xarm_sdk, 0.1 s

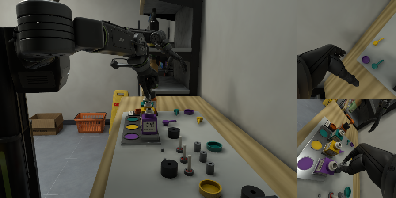R 440 -205 1049, 19 -10 -98, 48 88 0, 6, tips 13 25 104, 13 49 106, 5 38 54, -9 35 49, -18 35 44. L 662 130 1092, 1 0 -100, -92 40 0, 81, tips 13 10 103, 18 -89 104, 3 -90 105, -11 -90 102, -24 -88 86. Base. Camera 275 -942 1217, 21 95 -24, 98 -22 0
right.set_servo_cartesian([439.8, -204.7, 1048.7, 179.9, 12.3, 151.6])
right.set_gripper_position(60)
right.move_thumb(12.9, 25.3, 104.3)
right.move_index(13.1, 49.4, 105.9)
right.move_middle(5.5, 37.9, 54.0)
right.move_ring(-8.7, 35.0, 48.7)
right.move_little(-18.2, 34.7, 44.2)
left.set_servo_cartesian([661.9, 129.7, 1092.1, -179.7, 0.2, -113.3])
left.set_gripper_position(850)
left.move_thumb(12.7, 10.3, 103.3)
left.move_index(17.7, -89.0, 104.3)
left.move_middle(3.3, -89.5, 105.2)
left.move_ring(-10.5, -90.1, 102.1)
left.move_little(-23.6, -87.9, 85.7)
base.move(0.0, 0.0, 0.0)

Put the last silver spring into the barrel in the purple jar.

right.set_servo_cartesian([439.9, -203.4, 1043.0, 179.9, 12.3, 151.6])
right.set_gripper_position(0)
right.move_thumb(13.7, 33.3, 102.0)
right.move_index(14.5, 40.4, 102.7)
right.move_middle(5.5, 37.9, 53.8)
right.move_ring(-8.9, 35.1, 48.5)
right.move_little(-17.9, 34.7, 44.2)
left.set_servo_cartesian([661.8, 129.7, 1092.1, -179.7, 0.2, -113.3])
